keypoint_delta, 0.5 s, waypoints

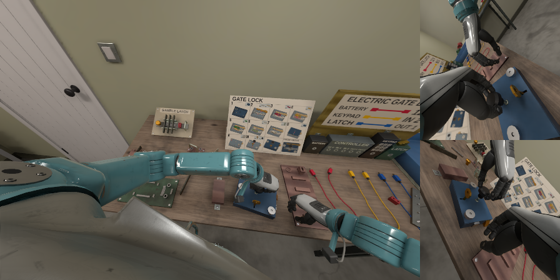R 306 551 137, 0 100 0, -28 0 96, 14, tips 15 32 125, 21 61 125, 4 62 126. L 194 529 221, 2 98 20, -99 -1 11, 33, tips 15 -21 125, 22 -68 126, 4 -69 126. Base. Camera 618, 0 75 67, 100 0 0

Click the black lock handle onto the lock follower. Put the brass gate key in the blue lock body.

R507502499501500494496500502t500498500i500503500m500502500 L499500500517500498488500502t502480496i499512497m500507498
